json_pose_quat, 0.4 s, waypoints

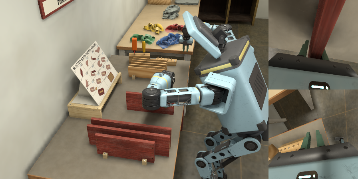R 528 -597 116, 5 -16 -99, -99 -13 -2, 19. L 376 154 78, 0 -1 -100, 28 -96 1, 32. Base. Camera -166 1460 1117, 43 -72 -55, -87 -49 -3
{"right": {"position": [0.528, -0.597, 0.116], "rotation": [0.046, 0.749, -0.658, 0.070], "gripper": 0.019}, "left": {"position": [0.376, 0.154, 0.078], "rotation": [0.003, 0.990, 0.144, 0.002], "gripper": 0.032}, "base": [0.000, 0.000, 0.000]}

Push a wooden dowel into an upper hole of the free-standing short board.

{"right": {"position": [0.535, -0.583, 0.113], "rotation": [0.069, 0.841, -0.531, 0.076]}, "left": {"position": [0.372, 0.152, 0.078], "rotation": [0.006, 0.990, 0.143, 0.004], "gripper": 0.000}}
